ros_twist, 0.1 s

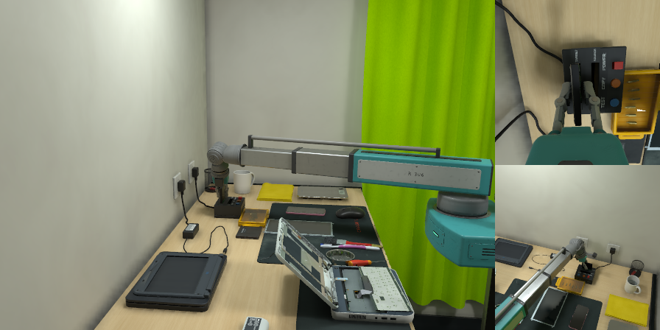R 846 -308 79, 0 -38 -92, -100 0 0, 18. Camera 519 1437 602, 13 -97 -22, -99 -13 0

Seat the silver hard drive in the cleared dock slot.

twist: {linear: {x: -0.005, y: 0.005, z: 0.022}, angular: {x: -0.27, y: 0.03, z: -0.01}}
gripper: {position: 0.018}
